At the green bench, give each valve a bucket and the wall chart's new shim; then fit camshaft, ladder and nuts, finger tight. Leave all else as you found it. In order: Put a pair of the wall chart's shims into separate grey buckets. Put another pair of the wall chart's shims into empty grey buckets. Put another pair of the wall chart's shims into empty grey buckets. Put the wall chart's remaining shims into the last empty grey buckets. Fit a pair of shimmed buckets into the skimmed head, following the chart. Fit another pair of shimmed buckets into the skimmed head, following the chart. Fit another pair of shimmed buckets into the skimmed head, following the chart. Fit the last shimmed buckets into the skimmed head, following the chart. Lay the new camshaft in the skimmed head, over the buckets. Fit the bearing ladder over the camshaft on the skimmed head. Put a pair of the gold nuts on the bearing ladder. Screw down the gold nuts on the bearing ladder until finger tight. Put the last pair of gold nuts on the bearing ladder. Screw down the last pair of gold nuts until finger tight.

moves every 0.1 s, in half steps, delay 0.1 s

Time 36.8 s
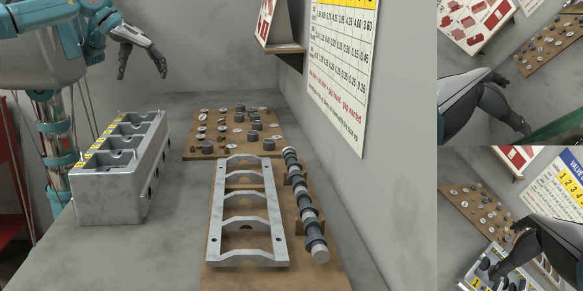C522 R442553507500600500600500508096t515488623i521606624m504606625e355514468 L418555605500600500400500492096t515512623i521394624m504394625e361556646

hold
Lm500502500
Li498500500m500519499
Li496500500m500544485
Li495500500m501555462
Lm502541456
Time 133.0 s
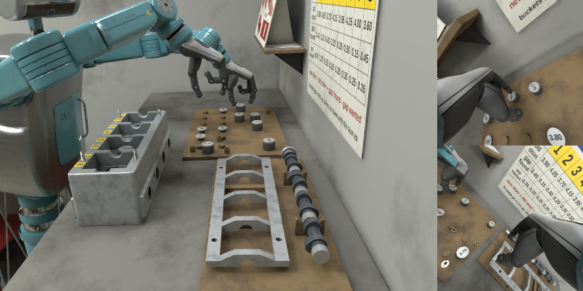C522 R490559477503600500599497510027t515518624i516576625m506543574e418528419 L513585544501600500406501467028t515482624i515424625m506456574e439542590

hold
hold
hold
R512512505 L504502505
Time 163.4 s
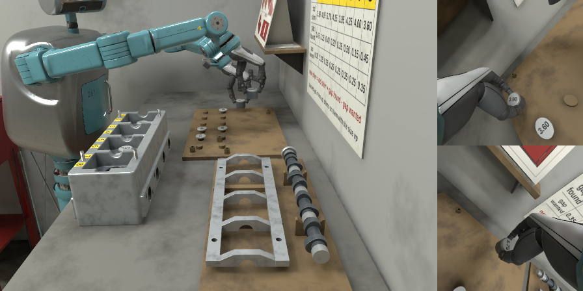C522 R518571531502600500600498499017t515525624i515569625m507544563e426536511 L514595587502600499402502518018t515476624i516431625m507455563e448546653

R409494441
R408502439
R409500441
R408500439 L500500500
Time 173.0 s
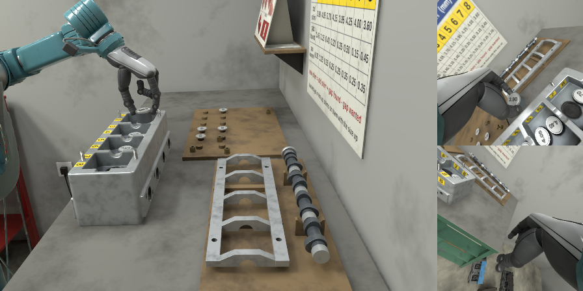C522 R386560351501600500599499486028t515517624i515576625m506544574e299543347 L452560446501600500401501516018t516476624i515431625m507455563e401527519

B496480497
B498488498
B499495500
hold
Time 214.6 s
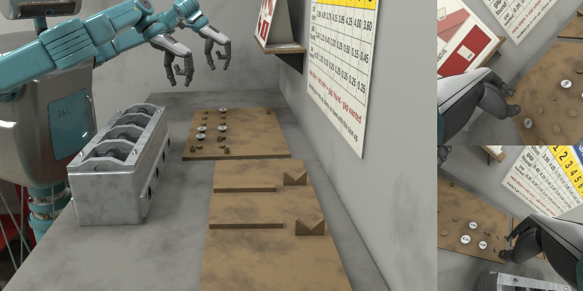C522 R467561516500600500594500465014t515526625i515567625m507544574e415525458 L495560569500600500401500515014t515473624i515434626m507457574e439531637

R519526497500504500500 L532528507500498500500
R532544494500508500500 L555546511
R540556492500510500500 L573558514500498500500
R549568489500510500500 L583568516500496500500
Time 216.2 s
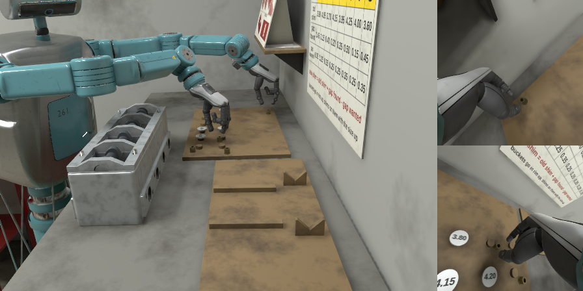C522 R492596511500600500585500447014t515526625i515567625m507544574e422545469 L538595578500600500400500509014t515473624i515433626m507457574e450547618

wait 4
L500500497
hold
hold
L500502500
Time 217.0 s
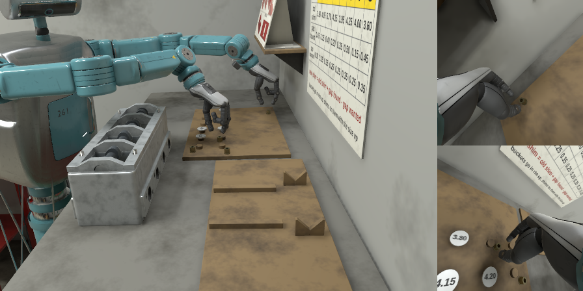C522 R492595511500600500585500447014t515526625i515567625m507544574e422545469 L538595578500600500400500509014t515473624i515433626m507457574e450547617

hold
hold
hold
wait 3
R504510505500494500500 L503510495500502500500
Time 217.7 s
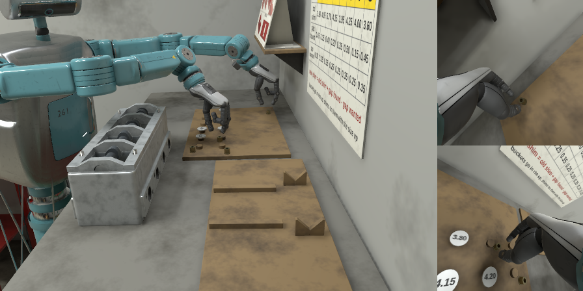C522 R492595511500600500585500447014t515526625i515567625m507544574e422545469 L538596578500600500400500509014t515473624i515433626m507457574e450547617

R508522506500490500500 L505522490500504500500
R508528506500492500500 L505526490500504500500
R507526505500496500500t500504500i500497500 L503524495500504500500t500498501i500504500
R503522503t500506500i500495500 L502520499t500496501i500506500
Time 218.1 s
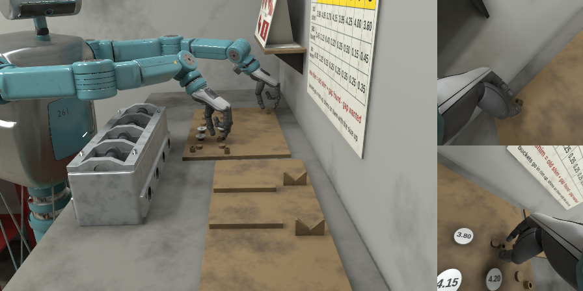C522 R493600512500600500587500451014t515526625i515567625m507544574e422547470 L538600576500600500401500512014t515473624i515434626m507457574e451549616

R501518502500498500500t500506500i500495500 L500518500t500495500i500506500
R500510500t500506500i501495500 L500510500t500494500i501507500
Rt500506500i501495500 Lt500494500
Rt500502499i500498499 L500500500t500495500
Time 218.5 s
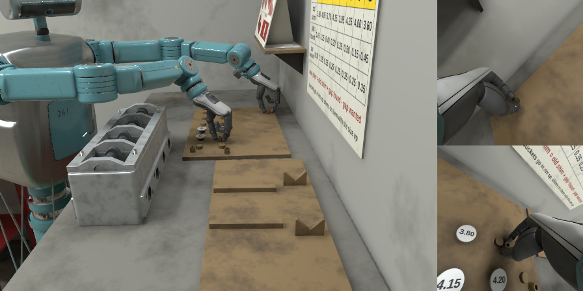C522 R494603512500600500588500452004t515533625i516561626m507544574e422549470 L539603576500600500401500513005t515468625i516441626m507457574e451551615

Rt500505498i500495498m500500499 Lt501497499i501504499
Rt500509497i501491497m500500497 Lt501494497i501509497m500500498
Rt501511497i502490497 Lt501492497i502511496m500500497
Rt501510497m500500497 L497500500t501490497m500500497
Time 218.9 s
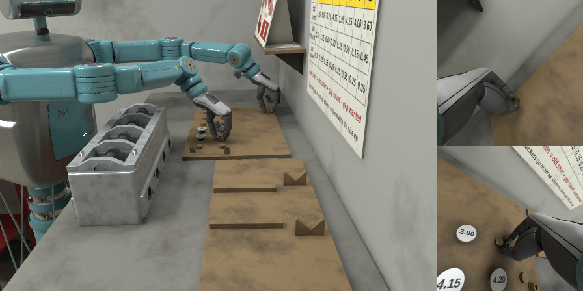C522 R494603512500600500588500452002t515535624i516559625m507544572e422549470 L539603576500600500401500513003t515467624i516442626m507457573e451551615

R496494501m500500497 L485492497500502500500t501489497i502510497m500500497
R490488504m500500497 L469484498500506500500m500500497
R484480503m500500497 L448470495500510500500m500500497
R480472504e498478489 L430460492500514500500e476474563
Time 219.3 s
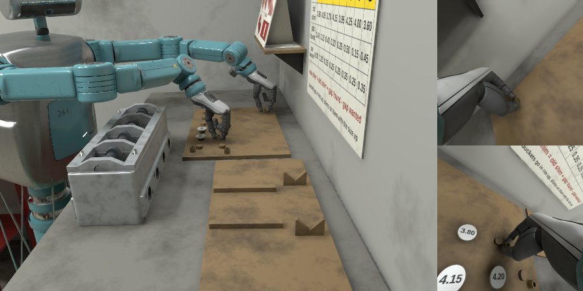C522 R492601513500600500588500452001t515535624i516559625m507544569e422549469 L534601576500600500401500516003t515467624i517443626m507457569e450550619

R474466507m500500497e498472489 L416454491500516500500i501511496m500500497e471470565
R472464508 L411454492501518502500
R475468508m500500497 L416456491500518503500m500500497
R480474504 L426460490500516503500
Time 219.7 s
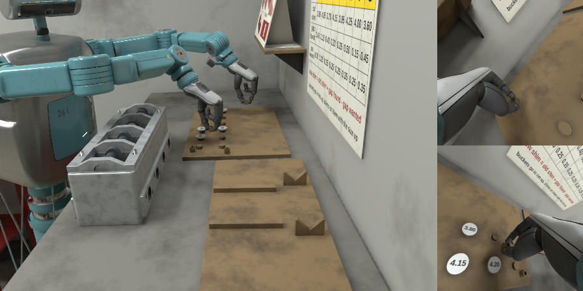C522 R487594514500600500588500452001t515535624i516559625m507544566e421544467 L516591574501600500404501527003t515467624i516443626m507456566e444545633

R484482503m500501498 L444470493498510501500i502510496m500499497
R490488504 L462480496500506500500
R496494501 L482490497501504502500
hold
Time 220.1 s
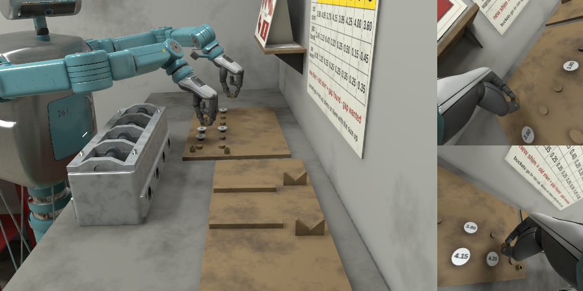C522 R484591515500600500588500452002t515535624i516559625m507545564e421542466 L506585572501600500406501534003t515467624i516443625m507456563e439543640

L500500500
L500500500498500501500
hold
hold
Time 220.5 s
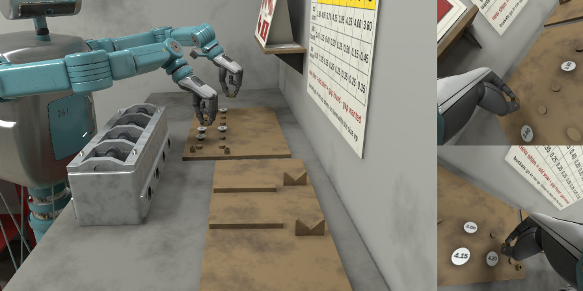C522 R484591515500600500588500452002t515535624i516559625m507545564e421541465 L505585572500600500406500534003t515467624i516443625m507455563e439543640

B500499500
B500495502
L500500500 B501488505
B501480509
B502471513
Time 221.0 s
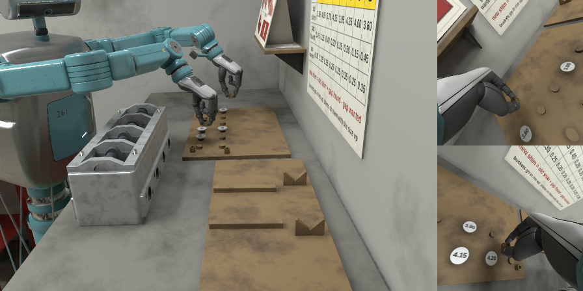C522 R484591514500600500588500453002t515535624i516559625m507545564e421541464 L505585571500600500406500534003t515467624i516443625m507455563e438543638

B503463516
B503456519
Rt502510497m500500499 Lt502489497 B504450522
R500498500 B504445525
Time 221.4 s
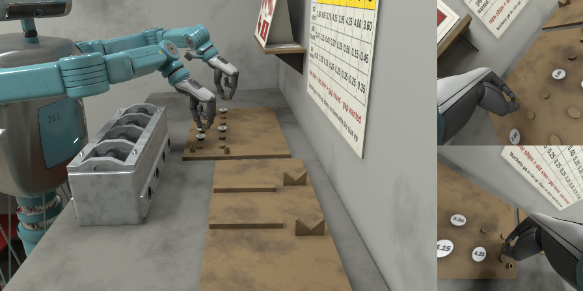C522 R482591506500600500590500456002t515535624i516559625m507545564e422541452 L501585565500600500405500530003t515467624i516443625m507455563e431543627

B505441527
B505437528
B506434529
B506433530
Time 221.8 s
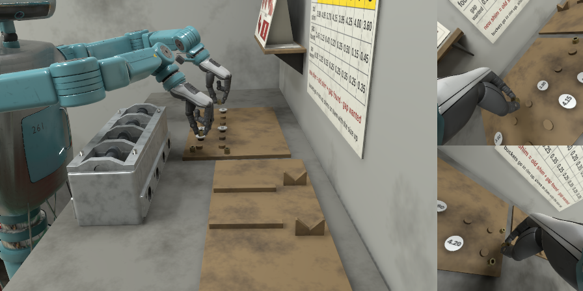C522 R481590491500600500593500465002t516535624i516559625m507545563e425541433 L494585551500600500402500521003t515467624i516443625m507455563e419543608

B506432530
B505433530
B505435529
B505437528
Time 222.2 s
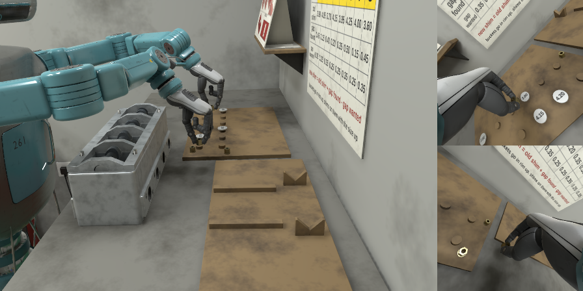C522 R481590474500600500596500473002t516535624i516559625m507545563e430541412 L488585535500600500401500512003t515467624i516443625m507455563e408543586

B505441527
B505446524
B504451521
B503458519
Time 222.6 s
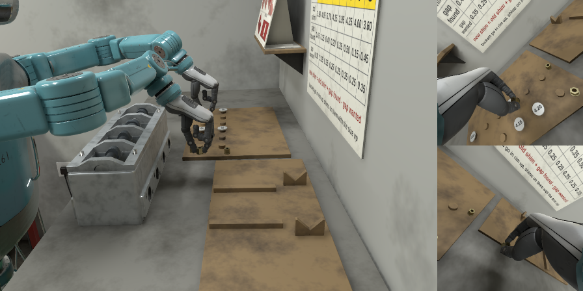C522 R482590460500600500598500482002t516535624i516559625m507545563e437541393 L484585521500600500400500503003t515467624i516443625m507455563e400543565

B502465516
B502472513
B501480509
B501489505
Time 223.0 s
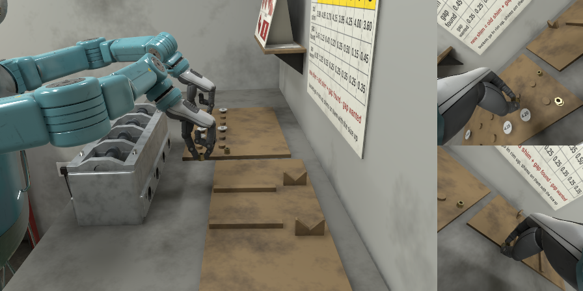C522 R483590451500600500599500487002t516535624i516559625m507545563e442541382 L482585512500600500400500498003t515467624i516443625m507455563e396543552

hold
hold
hold
hold
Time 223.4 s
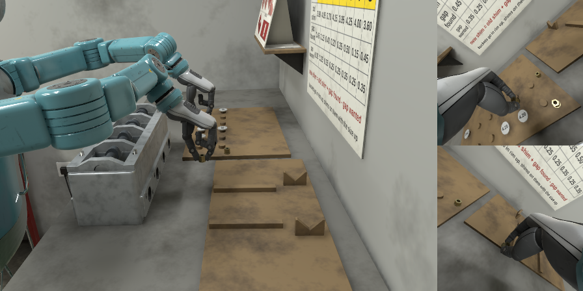C522 R483590450500600500599500488002t516535624i516559625m507545563e443541381 L482585511500600500400500497003t515467624i516443625m507455563e396543549

hold
hold
R493496495500494500500 L496496498
R485490489500488500500 L489492496500502500500
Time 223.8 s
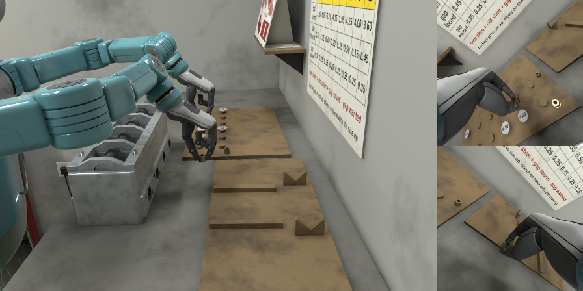C522 R483590450500600500599500488002t516535624i516559625m507545563e442541381 L482585511500600500400500497003t515467624i516443625m507455563e396543549

R476482478500480500500 L482488492500504500500
R469476474500472500500 L477486488500506500500
R465472469500468500500 L470482486500508500500
R461470467500466500500 L466478485500508500500t503489497i501509497
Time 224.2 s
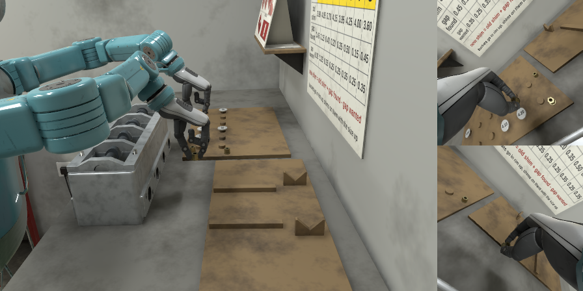C522 R479587446500600500600500502002t516535624i516559625m507545563e443540372 L479583509500600500400500500003t515467624i516443625m507455563e394543551

R460470466498466501500 L459474483500508500500
R460470466500466503500 L456472480500510500500
R460472466501464502500e489486435 L455472481501510502500
R461470467500464500500 L456472480500510500500
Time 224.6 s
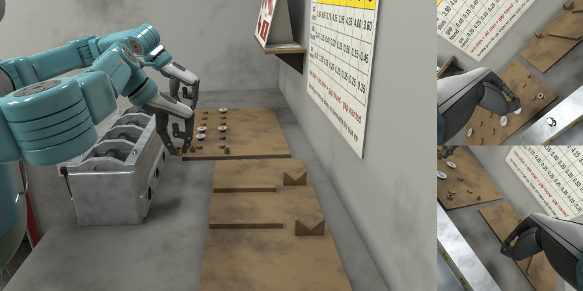C522 R470581439500600500596500527002t516535624i516559625m507545563e443537358 L470578506500600500400500506003t517467624i516443625m507455563e389541553

R461470467498466501500 L456472480498510501500
R460470466500466503500 L457472481498510501500
R460470466501466502500 L460476484501510502500t500489497
R461470467500466500500 L464478483501508502500
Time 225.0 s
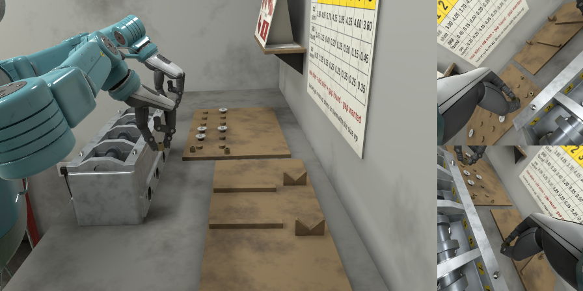C522 R462574431500600500586500551002t516535624i516559625m507545563e440535345 L461572501500600500401500514003t517467624i516443625m507455563e385540555

R464474470498468501500 L471482488500506500500
R468476472498470501500 L477486491500506500500
R476482478500478500500 L483490493
R484488487500486500500 L490492495498502501500e496492501
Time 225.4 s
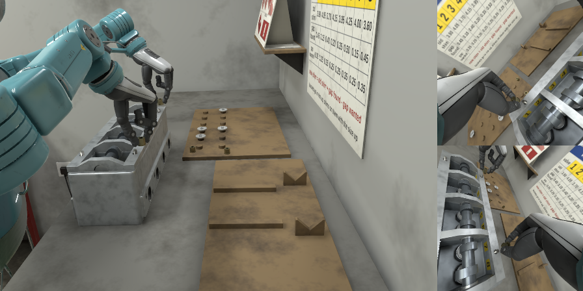C522 R454568425500600500571500570002t516535624i516559625m507545563e436535335 L454568499500600500402500519003t516467624i516443625m507455563e382539556

R493494495 L496496498e496494501
Le497494500
R500500500500500503500
L499500498
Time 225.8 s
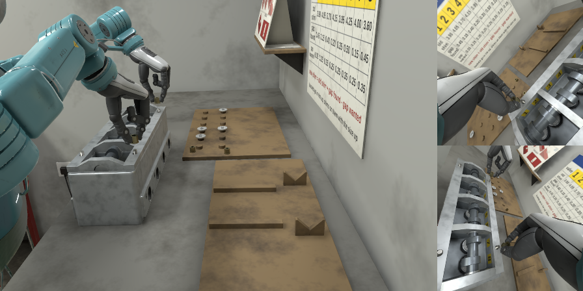C522 R452567423501600500567500575002t516535624i516559625m507545563e435535333 L453567498500600500402500520003t516467624i516443625m507455563e382537556

R500502500500500500500
hold
hold
hold
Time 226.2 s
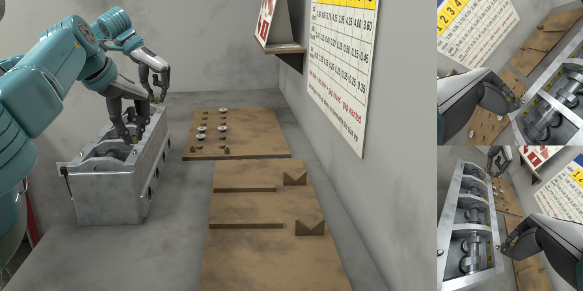C522 R452567423500600500567500575002t516535624i516559625m507545563e435535333 L453567498500600500402500520003t516467624i516443625m507455563e382537556

hold
R498510504 L503510497t500489497i502510497
R497520508 L505518493
R498520507 L505520493
R500516503 L502516496
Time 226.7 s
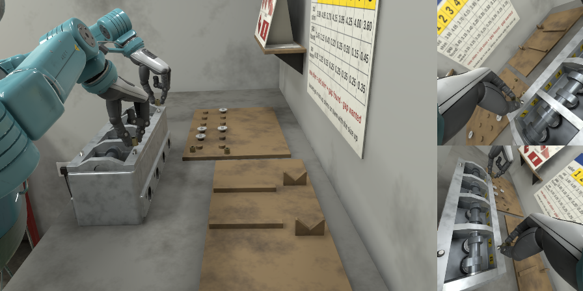C522 R451569424500600500567500575002t516535624i516559625m507545563e435536334 L453569497500600500402500520003t516466624i516442626m507455563e382538556

R498512501 L500512497
R500510500 L499508498
R501506502 L499506498
hold
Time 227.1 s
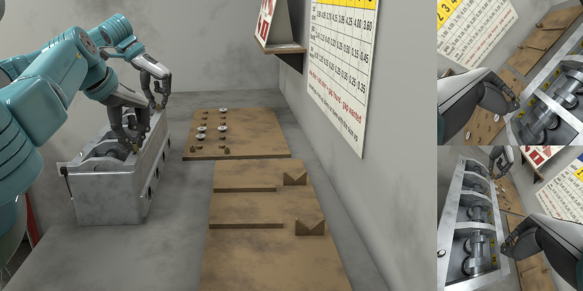C522 R451572424500600500567500575002t516535624i516559625m507545563e435537334 L453571497500600500402500520003t515466624i517442626m507455563e382539556

hold
hold
R500500500
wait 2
R500500500500544500500t502514495i501487495 L500500500500544500500t502487495i502513495
R500500500500586500500t503515495i502486495e513456549 L500500500501588502500
R500500503500604500500 L498502501500604500500
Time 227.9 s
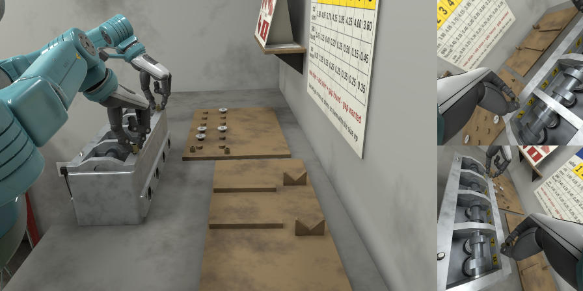C522 R451572424500600500575500566002t516535624i516559625m507545563e436536335 L453572496500600500405500532003t515466624i517442626m507455563e382540556

R501500502500606500500e516450592 L500500500500606500500t501486495i502516494
R501500502500606500500e499422596 L500500500500606500500e522502492
R498500501499606498500e476396598 L500500500499606498500e559506470
R500500500499606498500e463398601 L500500500500606500500
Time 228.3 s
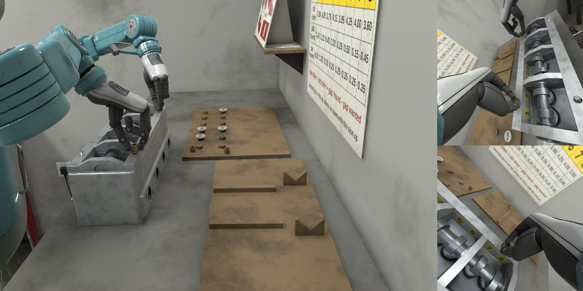C522 R451572424499600501600501496002t516535624i516559625m507545563e438523353 L453572496500600500454500589002t516466624i516442626m507455563e386542555

R501500502498606501500e459420599 L501500502500608500500
R500498500500608500500e464446592 L500500503502606499500
R500500500500602500500e467464581 L501500502502602499500
R501500502500578500500e476480561 L501500502502578499500
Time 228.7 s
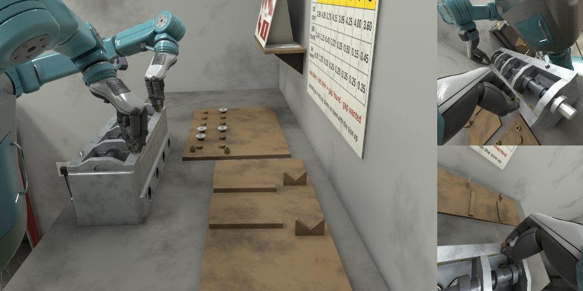C522 R451572424500600500568500426002t516535624i517559625m507545563e430506373 L453572496500600499530501595002t516465624i516442626m507455563e402543545

R501498502500552500500e485490537 L500500503503550500500
R500498500500526500500 L500500503503526500500
hold
hold
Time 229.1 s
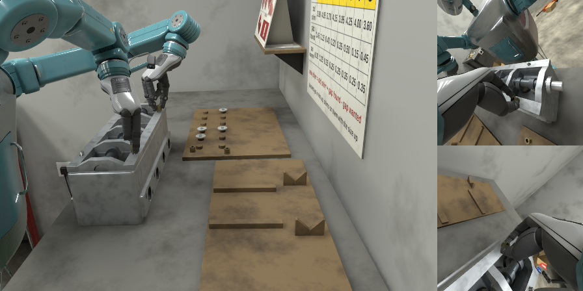C522 R451572424500600500531500405002t516535624i517559625m507545563e427504382 L453572496499600499566501575002t516465624i516442626m507455563e410542537

Rt501511496i501489496 Lt501490497i501512496
R503500500t500504499i500496499 L500500503t500496499i500504499
Rt500499500i500501500 Lt500501500i500499500
R500500500500492500500 L498500501502492499500t500501500
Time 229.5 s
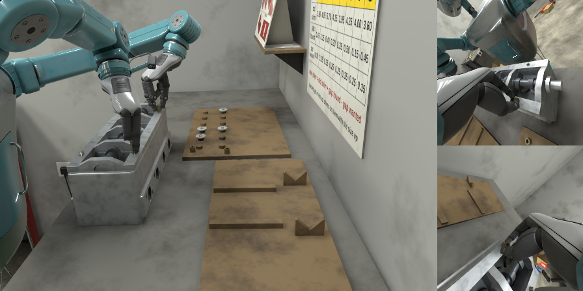C522 R451572424500600500531500405003t516534624i516559625m507545563e427504382 L453572496499600499567501574003t515466624i516441626m507455563e410542537

R500500500500454500500t501499500i500502500 L500500500502454499500t500502500i500499500
R500500500500414500500t501498500i500502500e494480450 L500500500502414499500t500502500i500498500
R498498501500394500500t500497500i500504500 L498500501500394500500t501504500i500496500
R500498500502390499500t500497500i500503500 L498500501499388498500t501502500i500496499
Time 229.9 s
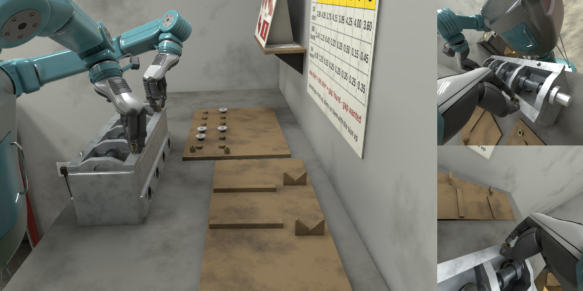C522 R451572424500600500568500426007t516532625i516562625m507545563e426502377 L453572496500600501531499595007t515468624i516438626m507455563e404543543

R500500500502390499500i500501500m500500501e503506402 L502500499499388498500e415496555
R500502500500390500500t499499500i499500500m500499505 L502498499499390498500m500500502
R500500500500390500500t499499500i499500500m500499506e504532391 L500498500499390498500t500501500m500501506
R500500500500390500500i499501500 L499500498499390498500m500502507
